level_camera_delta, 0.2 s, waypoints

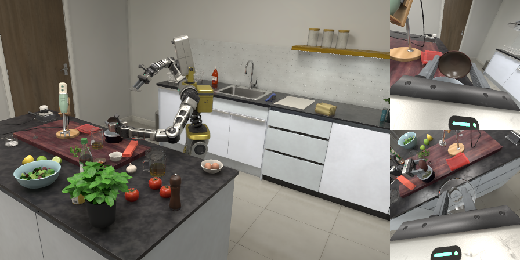R -416 532 2236, -59 62 -51, -65 0 76, 31. L -515 685 1897, -57 -1 82, 82 0 57, 70. Base. Camera 831, 1 36 93, 100 -3 0

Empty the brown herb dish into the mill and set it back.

R500500500500500500490 L500500500500500500490 B499500500
